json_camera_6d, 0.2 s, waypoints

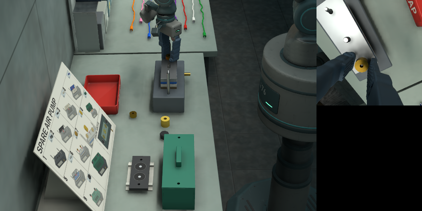R 30 -183 1926, 3 80 60, -67 -43 61, 29. Camera 1146, -2 -80 -60
{"arm": {"position": [0.030, -0.183, 1.926], "rotation": [-0.743, 0.418, -0.523, -0.669, -0.431, 0.606], "gripper": 0.029}}

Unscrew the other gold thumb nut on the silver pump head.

{"arm": {"position": [0.035, -0.184, 1.928], "rotation": [-0.923, 0.254, -0.287, -0.382, -0.549, 0.743], "gripper": 0.029}}
